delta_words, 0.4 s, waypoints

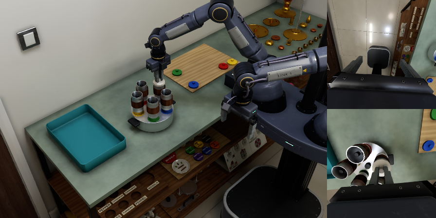R -39 1008 1369, 0 100 0, 77 0 64, 14. L 246 883 906, 0 100 0, -66 0 75, 110. Base. Camera 2011, -1 66 75, 100 2 0

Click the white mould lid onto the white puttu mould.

R up 7 away 1 tipaway 0 close 14 L right 1 up 1 tipaway 0 B500500500
